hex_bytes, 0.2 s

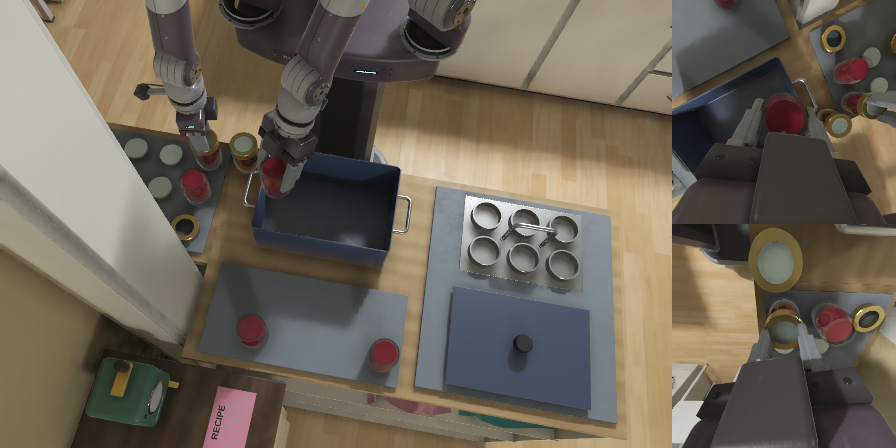R -240 965 605, 0 100 0, 6 0 -100, 39. L -75 892 480, -26 93 -26, -70 0 72, 56. Base. Camera 1080, 4 92 39, 100 -4 0

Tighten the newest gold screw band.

8007FE82380580499A9688008008008008008007C2800800800
